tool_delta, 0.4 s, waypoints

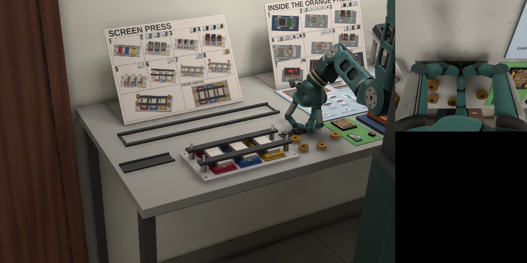R 331 730 1407, 0 100 0, 100 0 -7, 10, tips 0 -14 135, 11 6 136, -11 6 136. Base. Camera 1596, 0 46 89, 100 -1 0

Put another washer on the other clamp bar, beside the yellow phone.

R495495475501500500490t500501500i497498498m504498497 B500500500
